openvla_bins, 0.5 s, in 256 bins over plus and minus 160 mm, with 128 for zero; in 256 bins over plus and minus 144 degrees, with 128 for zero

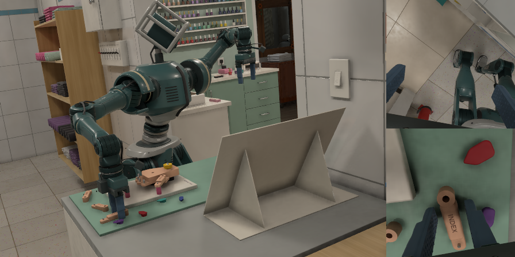R -223 252 1276, 11 97 23, 56 13 -82, 35. L 251 -231 1995, 11 97 22, -58 24 -78, 110. Base. Camera 529, -11 -97 -22

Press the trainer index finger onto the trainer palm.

128 128 128 128 128 128 1 128 128 128 128 128 128 255 128 128 128
